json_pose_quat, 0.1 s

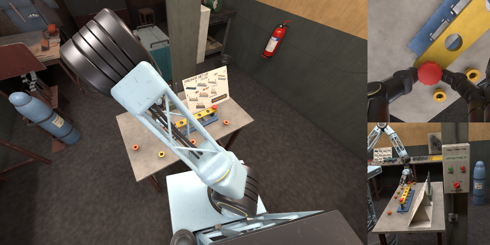R 536 224 129, -1 0 -100, -57 -82 1, 29, tips 0 -26 175, 30 103 173, 0 26 177, -30 98 176. Camera 10 190 928, 57 -12 -82, -20 -98 0
{"arm": {"position": [0.536, 0.224, 0.129], "rotation": [0.003, 0.955, -0.297, -0.004], "gripper": 0.029, "thumb": [0.000, -0.026, 0.175], "index": [0.030, 0.103, 0.173], "middle": [0.000, 0.026, 0.177], "ring": [-0.030, 0.098, 0.176]}}

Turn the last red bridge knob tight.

{"arm": {"position": [0.538, 0.223, 0.129], "rotation": [0.002, 0.953, -0.304, -0.006], "gripper": 0.014, "thumb": [0.000, -0.002, 0.165], "index": [0.030, 0.108, 0.170], "middle": [0.000, -0.012, 0.159]}}
